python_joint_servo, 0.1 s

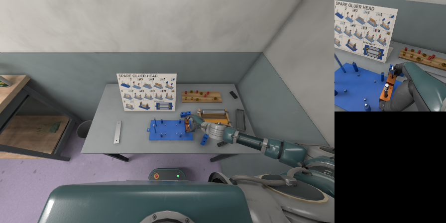R joints 26 64 -75 112 4 -24 99, 412 -136 95, 0 50 -87, 100 1 0, 69, tips 16 6 124, 24 90 125, 5 90 125, -10 43 56, -22 42 51. Torso joints 868. Base. Head 0 60. Camera 119 -5 773, 50 0 -86, 0 -100 0
arm.servo_j([0.462, 1.118, -1.313, 1.951, 0.071, -0.413, 1.720])
arm.gripper.move(0.069)
arm.move_thumb(0.016, 0.006, 0.124)
arm.move_index(0.024, 0.090, 0.125)
arm.move_middle(0.005, 0.090, 0.125)
arm.move_ring(-0.010, 0.043, 0.056)
arm.move_little(-0.022, 0.042, 0.051)
torso.move(0.868)
base.move(0.000, 0.000, 0.000)
head.move(-0.001, 1.040)

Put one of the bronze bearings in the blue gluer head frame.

arm.servo_j([0.408, 1.061, -1.291, 1.863, 0.008, -0.386, 1.732])
arm.gripper.move(0.054)
arm.move_thumb(0.016, 0.028, 0.122)
arm.move_index(0.024, 0.079, 0.125)
arm.move_middle(0.006, 0.080, 0.124)
arm.move_little(-0.021, 0.041, 0.052)
